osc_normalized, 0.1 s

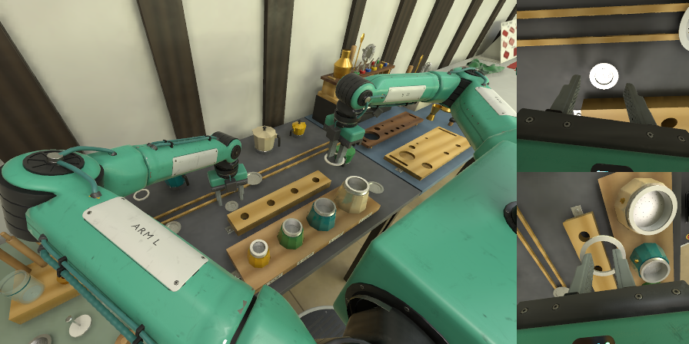R 448 -194 172, 1 0 -100, -99 13 -1, 27. L 578 116 42, -1 0 -100, -23 -97 0, 60. Base. Camera 109 314 619, 62 -40 -68, -55 -84 0

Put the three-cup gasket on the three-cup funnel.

[-0.092, 0.120, -0.020, 0.000, 0.000, 0.000, 0.45, -0.001, 0.000, -0.006, 0.000, 0.000, 0.000, -0.09, 0.000, 0.000, 0.000]
